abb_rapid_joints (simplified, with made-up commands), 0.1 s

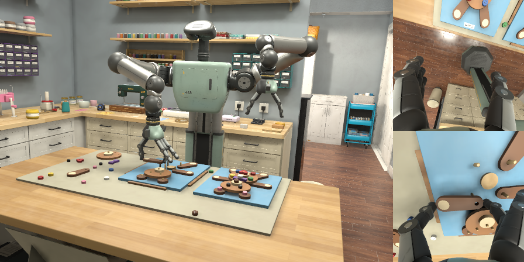R joints 103 21 -114 90 -70 12 79, 562 -101 929, 1 1 -100, 16 99 1, 91, tips 0 -53 145, 23 104 128, 0 55 146, -23 96 135. L joints 167 60 -145 130 -84 34 -125, 373 351 1133, 0 0 -100, 0 -100 0, 126, tips 0 76 145, 23 -74 147, 0 -74 147, -23 -74 147. Torso joints 744. Base. Camera 1864 349 1324, -96 -20 -19, -21 98 4
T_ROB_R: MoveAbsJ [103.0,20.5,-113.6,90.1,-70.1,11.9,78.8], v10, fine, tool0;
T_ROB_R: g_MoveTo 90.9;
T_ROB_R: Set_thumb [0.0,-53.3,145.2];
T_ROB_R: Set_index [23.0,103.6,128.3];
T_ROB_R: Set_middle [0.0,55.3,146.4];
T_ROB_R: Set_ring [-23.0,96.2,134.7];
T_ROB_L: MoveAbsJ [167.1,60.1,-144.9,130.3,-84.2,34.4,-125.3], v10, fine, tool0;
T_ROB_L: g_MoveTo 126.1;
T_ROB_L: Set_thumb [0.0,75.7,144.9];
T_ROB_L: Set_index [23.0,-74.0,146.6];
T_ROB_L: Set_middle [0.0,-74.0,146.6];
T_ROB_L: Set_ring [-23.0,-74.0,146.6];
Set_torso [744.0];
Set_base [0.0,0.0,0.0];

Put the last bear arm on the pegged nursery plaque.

T_ROB_R: MoveAbsJ [103.0,20.0,-113.8,89.8,-70.6,12.3,78.3], v20, fine, tool0;
T_ROB_R: g_MoveTo 76.2;
T_ROB_R: Set_thumb [0.0,-36.3,145.1];
T_ROB_R: Set_index [23.0,103.6,128.4];
T_ROB_R: Set_middle [0.0,27.0,145.2];
T_ROB_R: Set_ring [-23.0,99.7,131.3];
